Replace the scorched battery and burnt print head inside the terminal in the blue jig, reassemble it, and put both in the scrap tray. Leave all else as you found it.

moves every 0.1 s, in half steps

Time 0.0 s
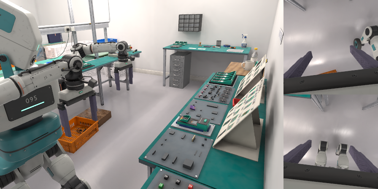C523 R433610425500600500444500417128e385555368 L467617563500600500444500417128e394558576

hold
B500500502
B500500509
B500500517
B500500526
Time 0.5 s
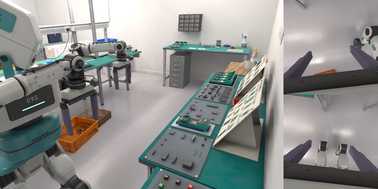C523 R434610428500600500447500415128e387555369 L463617567500600500447500415128e391558577

L500500502 B500500535
L498500502 B500500543
R500500502 B500500549
B500500556
B500500562
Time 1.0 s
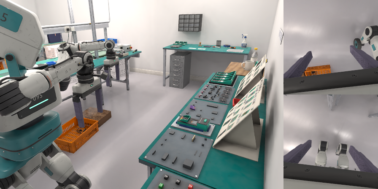C523 R439610445500600500464500407128e402555378 L442617587500600500464500407128e370558583

L500500502 B500500568
B500500572
B500500576
R500500502 L498500500 B500500579
B500500580
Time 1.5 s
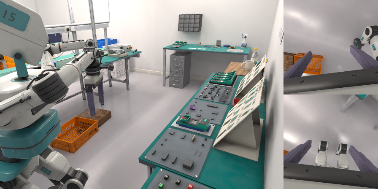C523 R440610471500600500492500400128e424555396 L402617608500600500492500400128e335558584

B500500581
B500500581
B500500581
B500500579
B500500576
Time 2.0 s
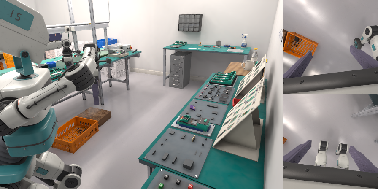C523 R433610499500600500522500403128e440555423 L355617618500600500522500402128e298558575

B500500572
B500500567
B500500562
L502500500 B500500556
R502500500 B500500549
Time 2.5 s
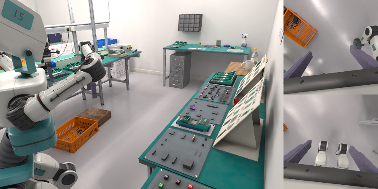C523 R421610518500600500545500411128e446555447 L318617615500600500545500411128e272558559

B500500542
B500500535
R500500498 L502500500 B500500526
B500500517
R502500498 L504500501 B500500509
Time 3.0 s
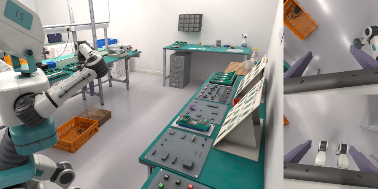C523 R415610525500600500554500416128e448555458 L302617611500600500554500416128e261558550

L502500500 B502500503
B507500500
B514500499
B522500499
B529500500
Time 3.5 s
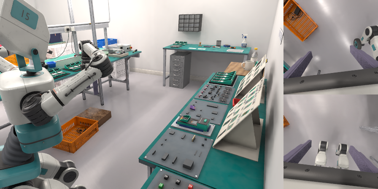C523 R421610529500600500554500416128e453555462 L309617615500600500554500416128e265558552

B535500500
B541500500
B547500500
B552500500
B557500500
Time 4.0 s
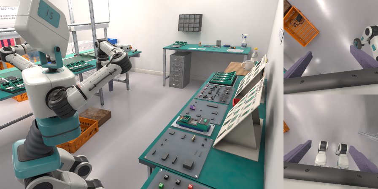C523 R442610543500600500554500416128e472555474 L330617629500600500554500416128e285558565

B561500500
B565500500
B567500500
B569500500
B571500500
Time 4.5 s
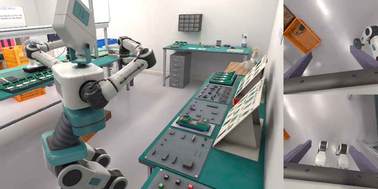C523 R473610562500600500554500416128e503555493 L361617648500600500554500416128e315558584

B572500500
B571500500
B570500500
B569500500
B567500500
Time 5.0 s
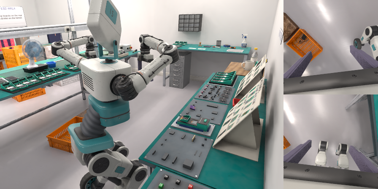C523 R506610583500600500554500416128e535555514 L393617669500600500554500416128e348558605

B564500500
B560500500
B556500500
B551500500
B546500500
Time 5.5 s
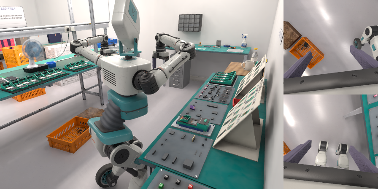C523 R532610600500600500554500416128e563555532 L420617686500600500554500416128e375558623

B540500499
B534500499
B528500500
B521500501
B514500500
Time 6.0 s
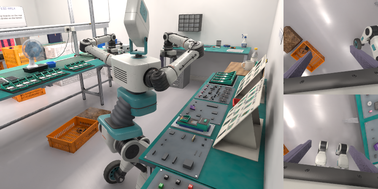C523 R546610608500600500554500416128e577555541 L433618695500600500554500416128e390558632

hold
B501500497
B500500490
B500500481
B500500472
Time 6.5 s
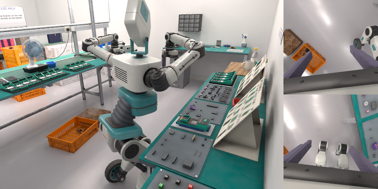C523 R549610606500600500550500414128e579555539 L440618697500600500550500414128e394558636

L502500500 B500500464
B501500455
B501500448
R500500498 B500500441
R500500498 L500498500 B500500435
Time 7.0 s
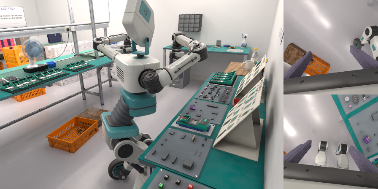C523 R559610591500600500533500406128e576555521 L470618701500600500533500405128e412558649

B500500430
L502500500 B500500426
B500500423
B500500420
B500500419
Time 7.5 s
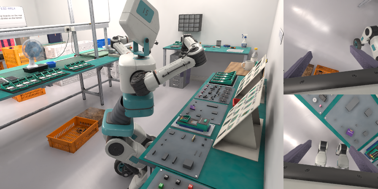C523 R569610566500600500504500400128e565555494 L516617697500600500504500400128e445558664

L500500498 B500500419
B500500420
B500500422
B500500425
B500500428
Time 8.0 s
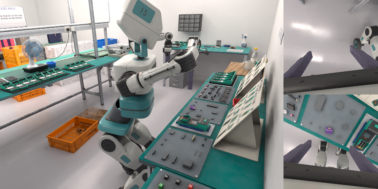C523 R571610538500600500475500403128e546555471 L559617679500600500474500403128e482558669

B500500433
B500500439
L500500502 B500500445
B500500452
B500500460
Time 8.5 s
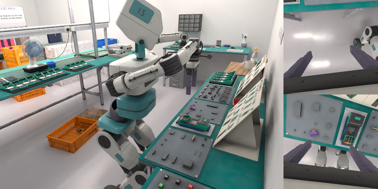C523 R568610519500600500455500411128e528555457 L586617659500600500454500411128e509558665

B500500469
L498500502 B500500478
B500500486
R500500502 L498500502
hold
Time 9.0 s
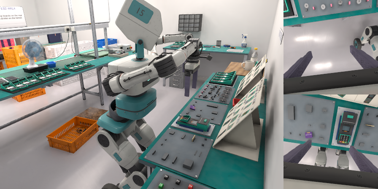C523 R566610513500600500449500414128e521555454 L592617653500600500449500414128e518558662

hold
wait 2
L500502498
L506506489498500500500
L514512474494498501500e519516507
L523520455488498502500e531528511
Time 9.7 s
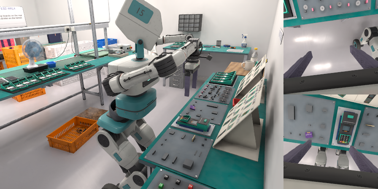C523 R566610514500600500449500414128e522555454 L593619650500600498450498414128e519559663

L530528438483498503500e543536511
L533530418481498503500e551544510
L536528400479496505500e560550507
L536526386477498506500e571552501
L534520374476498508500e582556493
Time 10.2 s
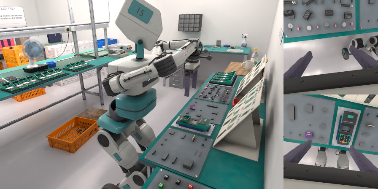C523 R566610514500600500449500414128e522555454 L601625630497598482452483414128e535571665

L528512363478500511500e585556485
L520504357478502511500e587548475
L513496356480502511500e586542467
L504486361484502512500
L493480367486504512500
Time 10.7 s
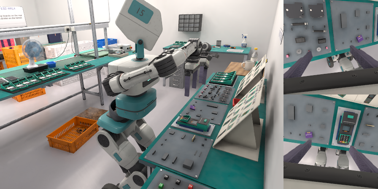C523 R566610514500600500449500414128e522555454 L608626588485592463455460420128e560584657

L484478380488506510500
L482478396491506509500e560516453
Re500498500 L481478412494504509500e549506457
L481480430495504507500
L484484449
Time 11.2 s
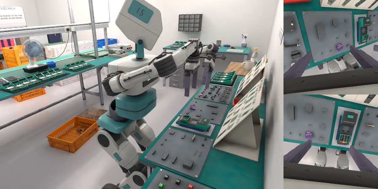C523 R566610513500600500449500414128e522555454 L603621562476587458455451425128e576588645

L489490468497502504500
hold
L500500498
L500500500
hold
R500500500500500500460 L500500500500500500460
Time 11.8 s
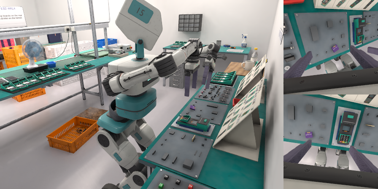C523 R566610514500600500449500414128e521555454 L602619557474586457455450426128e578589642

R504508490500500500460 L494504489498500502460
R512520474500500500460 L485510469493500503460
R521536455 L472518445487500508500
R528548438 L463524427482500511460
R532554428500502500500 L458528417480500513460
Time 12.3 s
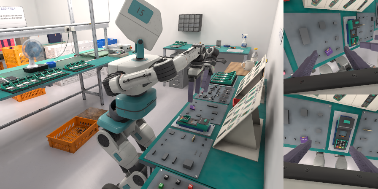C523 R570617505500600500450500414127e521560449 L596623546469581450458441431082e579591641

R534556426500502500460 L457528412478500513460
R534556428500502500460 L457528412478500513460e510520485
R534554428500502500460 L457528412478500513460
R528546440498500498460 L457528412478498513479
R519534454498500498462 L457530412478498513500
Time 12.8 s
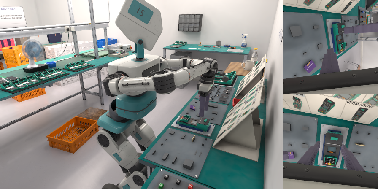C523 R579632486500600500448500414061e519570441 L584631522460565435466424444000e583598635

R512518474 L459528415478500513500
R506508491 L460528417478500513500
L466524432482498509500
L476516450487498506500e506524477
L485508469491500505500
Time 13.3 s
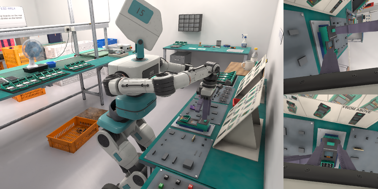C523 R581634482500600500448500414044e519571440 L575637502455549425475413458000e586608625

hold
hold
hold
R500502500 L500502498
R500516500 L495506481
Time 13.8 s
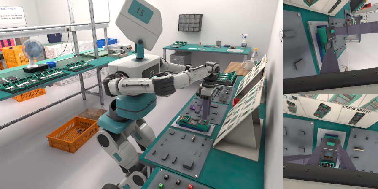C523 R581635482500600500448500414044e519571440 L574638500454547425475412460000e586609624

R500530500e500508498 L491510464
R500532500 L490514458
R500522500 L492516462
R500512500 L492518472
R498504500 L494520485
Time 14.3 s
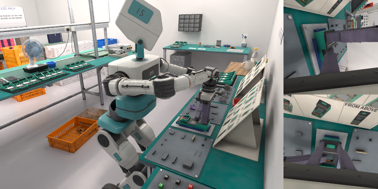C523 R581641482500600500448500414044e519574439 L572642491454547425475412460000e589613616

L495522491
L497520495
L498518498
R502502500500500500460
R502502498500500500460
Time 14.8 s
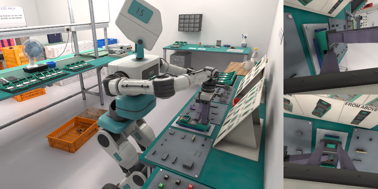C523 R581641483500600500448500414044e519574439 L571644490454546424475411461000e588614615

R500500498500500502460
hold
hold
R502500500502500498473
hold
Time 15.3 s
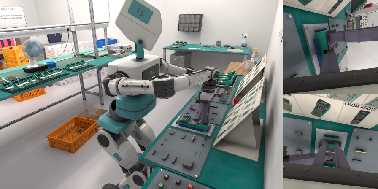C523 R581641482500600500448500414027e519574439 L571644490454546424475411461000e588614615

hold
R502500500500500500500
hold
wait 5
R502498500
R502494500
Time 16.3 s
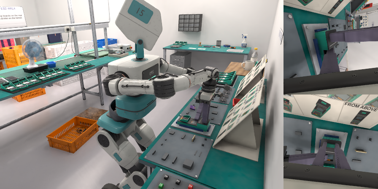C523 R581641482500600500448500414027e519574440 L571644490454546424475411461000e588614615

R502490500
R500486500
R500480500
R499466496 L498512498
R490452476 L497498504
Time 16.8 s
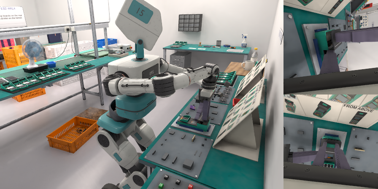C523 R580635482500600500448500414027e519571440 L571644490454546424476411461000e588614615

R476450450 L498482510
R461474427e449484451 L502468514
R453502416 L504464515
R450518409 L504472513
R450520407 L504480511
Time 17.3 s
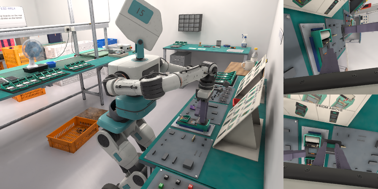C523 R570630463501600500448500414027e504570426 L572637494454547425475412460000e589611618

R450518407 L503488507500500500500
R450518407e432512459 L504496501
R450520407e427512462 L508500489500506500500
R450518407e430512469 L512502478500512500500
R450518407 L515504468500516500500
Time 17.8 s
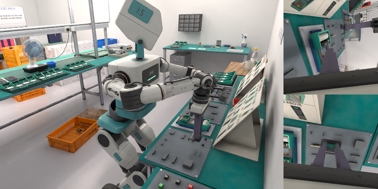C523 R557635437500600500448500414027e485574415 L574636492451547427474412461000e590611615

R450518407 L517506466500518500500e516504436
R452518409 L515504470500516500500
R453520416 L512502476500512500500
R464528434 L506502485500506500500
R478538458
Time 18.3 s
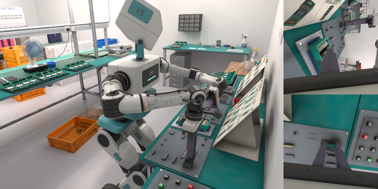C523 R545641414500600501448501414027e470579410 L577636485442547434469412465000e593612601

R489536480
R497528493
R500516500
hold
hold
R500502500500500500513 L500500500
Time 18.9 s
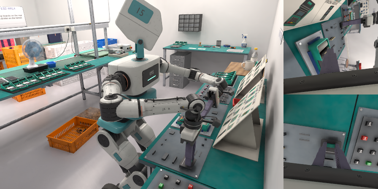C523 R543647412500600500448500414027e468581410 L577636485442547433469412465000e593612601

hold
hold
hold
R500490502
R502470502
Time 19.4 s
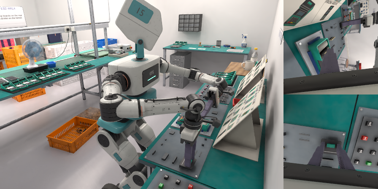C523 R543647412500600500448500414040e468581410 L577636485442547433469412465000e593612601

R507452519e510476504
R519446549
R529458575500500500540
R534480592
R535496601
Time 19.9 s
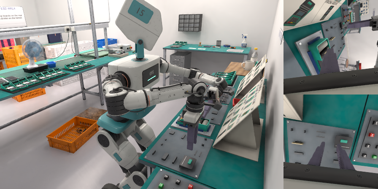C523 R549636427500600499448500414040e475576412 L577636485442547433469412465000e593612601

R536500603e560488518
R538498603502500500500e563484522
R539498601e565486526
R537500601e566490531
R536498603e569490537
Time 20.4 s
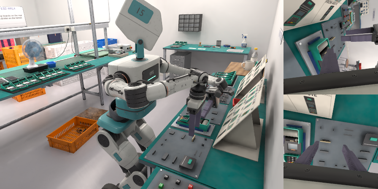C523 R558636455500600500448500415080e493572419 L577637485442547433469412464000e593612601

R538496603e570488543
R539498601
R537498599
R534500594
R528508579
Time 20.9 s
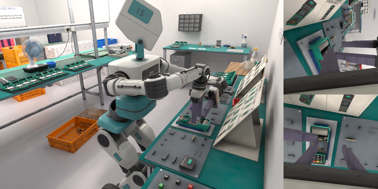C523 R568635481499600499448499415080e512570432 L578637486442547433469412464000e593612602

R520522554
R509528520
R503514507
hold
R500500500
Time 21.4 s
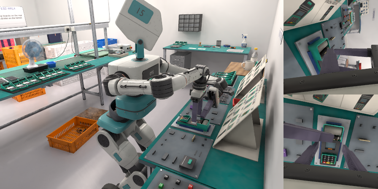C523 R570639489500600500448500414080e516572437 L577636485442547433469412465000e593612601

hold
R500510498 L498508498
R500526498 L497520493
R500534500e500508498 L495528491
R500530500e502506500 L497528493
